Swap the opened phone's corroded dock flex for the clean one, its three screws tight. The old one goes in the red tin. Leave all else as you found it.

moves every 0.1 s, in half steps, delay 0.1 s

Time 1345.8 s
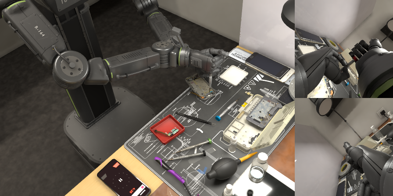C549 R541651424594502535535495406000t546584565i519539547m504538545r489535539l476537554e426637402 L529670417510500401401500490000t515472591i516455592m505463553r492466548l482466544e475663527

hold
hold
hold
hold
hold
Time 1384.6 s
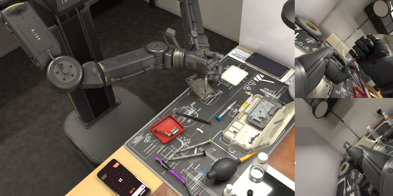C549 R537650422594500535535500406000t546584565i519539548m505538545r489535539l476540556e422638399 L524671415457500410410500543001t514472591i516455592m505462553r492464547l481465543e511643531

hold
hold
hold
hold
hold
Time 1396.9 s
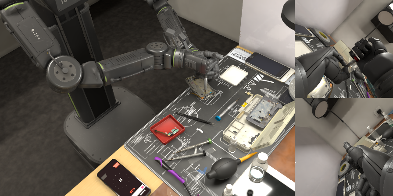C549 R536650422594500535535500406000t546584565i519539548m505538545r489535539l476540556e422638399 L525670415483499401401500517000t516472591i516456591m506462552r492464547l482465542e486659531

hold
L498500498500508500500
L498500498502516500500
L498500496502522500500
L500502498500522500500
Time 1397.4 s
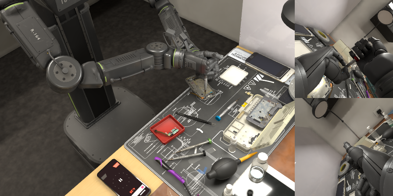C549 R536651422594500535535500406000t546584565i519539548m505538545r489535539l476540556e422638399 L525670415479500402402500521000t515472591i516456592m506462552r492464547l482465542e490657532

L500502500500516500500
hold
Lt499486491i502510494
hold
hold
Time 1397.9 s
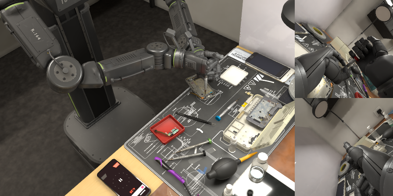C549 R537651422594500535535500406000t546584565i519539548m505538545r489535539l476540556e422638399 L525671415470500405405500530000t515472591i516456592m506462552r492464547l482465542e500652533

hold
hold
hold
hold
L498498496500508500500
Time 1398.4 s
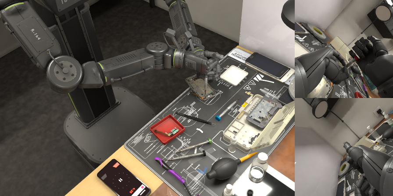C549 R537651422594500535535500406000t546584565i519539548m505538545r489535539l476540556e422638399 L524671415469500405405500531000t514471591i516455592m506462552r492464547l482465542e500652533

L498500498500516500500
L498500498500522500500t501488493
L500500500500522500500
L500500500500516500500i502512492
hold
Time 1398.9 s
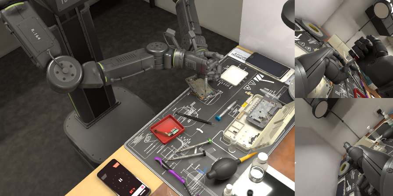C549 R537651422594500535535500406000t546584565i519539548m505538545r489535539l476540556e422638399 L524671415460499408408500540000t513471590i516454593m506462552r492464547l482465542e509645532

L498500500502504498500
hold
hold
L498500500500500500500
hold
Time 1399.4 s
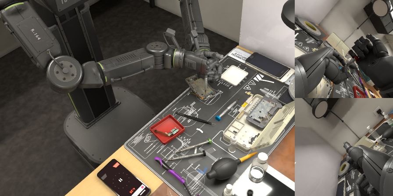C549 R537651422594500535535500406000t546584565i519539548m505538545r489535539l476540556e422638399 L524671415456500410410500544000t514471590i516455593m506462552r492464547l482465542e511643531

hold
hold
Lt501489494i503512491
R498498498 L498496500
R498496498 L498494500
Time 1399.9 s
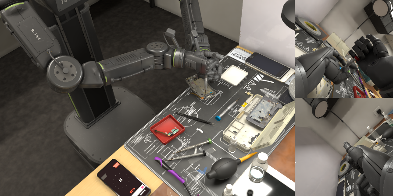C549 R537651422594500535535500406000t546584565i519539548m505538545r489535539l476540556e422638399 L524671415456500410410500544000t514471590i516455593m506462552r492464547l482465542e511643531

R498492498 L498490500
R496490500 L498486500
R496490500
hold
hold
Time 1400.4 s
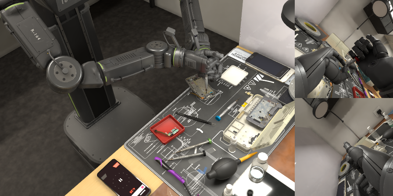C549 R536649422594500535535500406000t546584565i519539548m505538545r489535539l476540556e422638398 L524669415456500410410500544000t513471590i515455593m506462552r492464547l482465542e511643532

Lt502489495i503513490
hold
hold
hold
hold
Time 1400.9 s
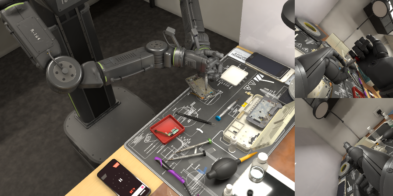C549 R537649422594500535535500406000t546584565i519539548m505538545r489535539l476540556e422638398 L524669415456500410410500544000t514471591i516455592m506462552r492464547l482465542e511643532

Lt501493497i502508495
Lt500499499i500501499
Lt500501500i500499500
Rl500500499 Lt500502500i498498500
Lt500503500i499497500
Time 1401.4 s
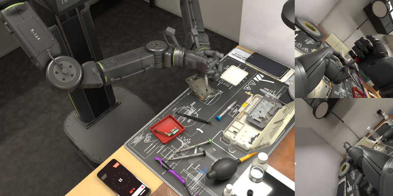C549 R537649422594500535535500406000t546584565i519539548m505538545r489535539l476540555e422638398 L524669415456500410410500544001t514472590i517455592m506462552r492464547l482465542e511643532

Lt500505500i498492500m500501502r500500501l500501501
Lt500508500i498489500m500501506r500500503l500502504
Lt500505500m500502506r500501503l500501503
Lt500502500m500501506r500502506l501502503
Lm500500505r500501503l501501504
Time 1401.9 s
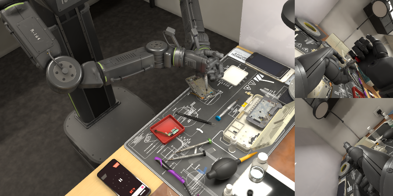C549 R537649422594500535535500406000t546584565i519539548m505538545r489535539l476540555e422638398 L524669415456500410410500544012t514479590i515445592m506464557r492464549l482466545e511643532

Lr500500503
Lr500500502
hold
Ll500500501
L498498504500498500500r500501501
L500496514500492500500
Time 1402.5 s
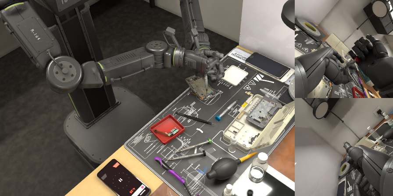C549 R537649422594500535535500406000t546584565i519539548m505538545r489535539l476540555e422638398 L524669415456500410410500544012t514479590i514443592m506464562r492465554l482467549e511643532

L505496524500488500500
L513496527500484500500
L527498521500482498500
L539498508500482498500
L549498492500482500500
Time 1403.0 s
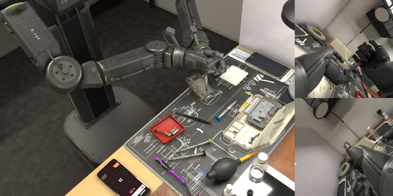C549 R536649422594500535535500406000t546584565i519539548m505538545r489535539l476540555e422638398 L528669419465500406406500535012t514479590i514443592m506464562r492466555l482467550e507646536

L550498482500482500500
L541498473500482500500
L524498463500482500500
L507500453500484500500
L492504447
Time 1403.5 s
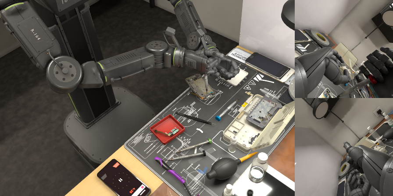C549 R537649422594500535535500406000t546584565i519539548m505538545r489535539l476540555e422638398 L537669413478500402402500522012t514479590i514443592m506464562r492466555l482467550e500652528

L488504449500494500500
L490502467
hold
L496500496
hold
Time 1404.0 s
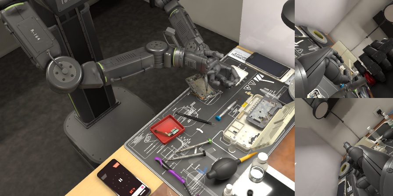C549 R537649422594500535535500406000t546584565i519539548m505538545r489535539l476540555e422638398 L536669406481500402402500519012t514479590i514443592m506464562r492466555l482467550e497655522

hold
hold
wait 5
R498492500e506492495 L501494510
R498486500 L504490520
R500482498500498500500 L505486526
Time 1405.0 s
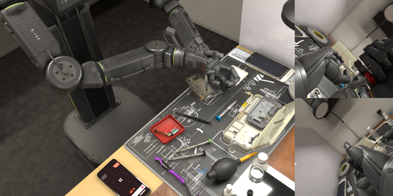C549 R537649422594499535535500406000t546584565i519539548m505538545r489535539l476540555e422637398 L536669407481500402402500519012t514479590i514443592m506464562r492466555l482467550e496656522

R499480494500496502500 L505484526
R501476488502494502500 L504482520
R502476484504492504500 L506482515e508494513
R504478481504492504500 L507484511e509494511
R504482481505492506500 L507488511e511492509
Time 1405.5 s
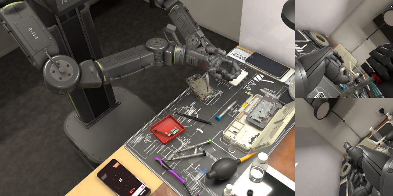C549 R537645420593500538538502407000t546584565i519539548m505538545r489535539l476540555e422634395 L538667411481500402402500519012t514479590i514443592m506464562r492466555l482467550e496655526

R504486481503492506500 L505492511
R502488484502492504500 L503494512500502500500
R502490484502492504500 L501496512500504500500
R502492486504492504500 L499498512
R503494488 L497500512500506500500
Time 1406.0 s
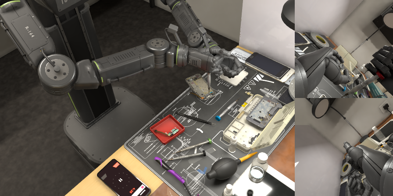C549 R539642416590503544544506410000t546584565i519539548m505538545r489535539l476540555e421630391 L540665414479500402402500521012t514479590i514443592m506464562r492466555l482467550e500653529

R501494490502494502500 L495502513500506500500
R501496492502494502500 L493502513500506500500
R501496492 L487502512500506498500
R499496492502496502500 L477502507500506500500
R499496492 L468502504500506500500
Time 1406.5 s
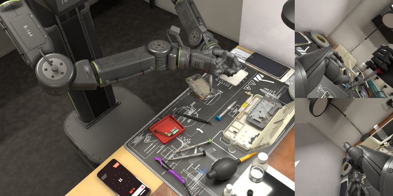C549 R539641414588503547547509412000t546584565i519539548m505538545r489535539l476540555e421628389 L538666416475500403403500525012t514479590i514443592m506464562r492466555l482467550e504649533

R499496492500496502500 L462502502
R499498494500498502500 L462502502500504500500
R498498496500498502500 L462504498
L465504494
L475504493
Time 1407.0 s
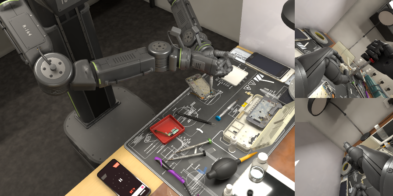C549 R540641413587504549548510413000t546584565i519539548m505538545r489535539l476540555e421627388 L530667416473500404404500527012t514479590i514443592m506464562r492466555l482467550e499652534

L485500496
R498498500
hold
hold
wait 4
L494498481
